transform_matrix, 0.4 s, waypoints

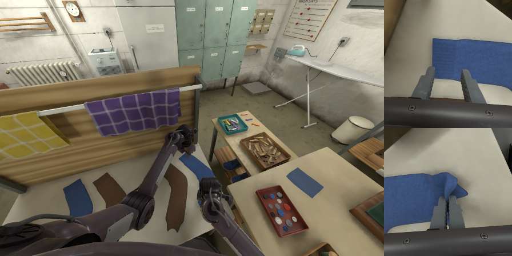R 332 -27 817, 0 0 -100, -100 2 0, 4. L 570 116 857, 6 4 -100, -57 -82 -7, 40. Base. Head 9 45. Camera 136 12 1524, 70 11 -71, 15 -99 0
right matrix: -0.016 -1.000 0.004 0.332 -1.000 0.016 -0.001 -0.027 0.001 -0.004 -1.000 0.817; gripper: 0.004
left matrix: 0.819 -0.570 0.062 0.570 -0.572 -0.819 0.037 0.116 0.030 -0.066 -0.997 0.857; gripper: 0.040
base: 0.000 0.000 0.000
head: 0.149 0.779

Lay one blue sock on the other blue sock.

right matrix: -0.016 -1.000 0.003 0.330 -1.000 0.016 -0.002 -0.027 0.002 -0.003 -1.000 0.817
left matrix: 0.824 -0.567 -0.004 0.579 -0.567 -0.824 0.000 0.120 -0.003 0.002 -1.000 0.815
